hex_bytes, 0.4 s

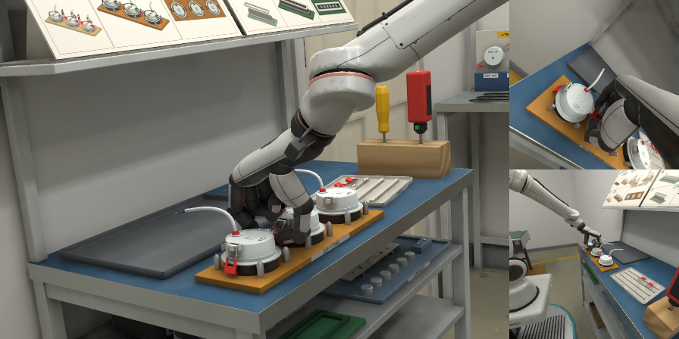R -1 344 1022, 5 98 17, -83 -5 56, 6, tips 24 46 155, 25 84 157, 9 62 102, -14 58 91, -30 56 82. Base. Camera 372, -2 22 98, 100 9 0

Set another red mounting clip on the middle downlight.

800800800800800800ECF7F87D680280083280B800800800800800800800800800800800800
